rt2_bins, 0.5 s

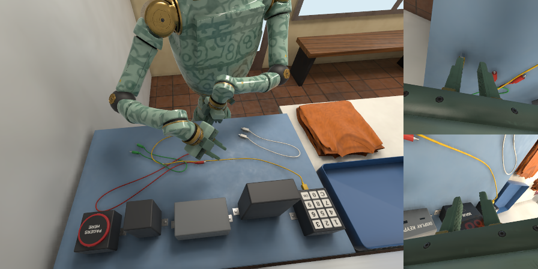R 442 -208 136, 29 58 -76, -36 80 48, 30. L 255 -171 55, -3 -36 -93, 99 -12 1, 25. Base. Camera 732 -401 709, -54 24 -80, 43 90 -2

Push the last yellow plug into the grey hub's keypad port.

0 128 128 128 128 128 128 186 117 123 125 128 128 119 197 128 128 128
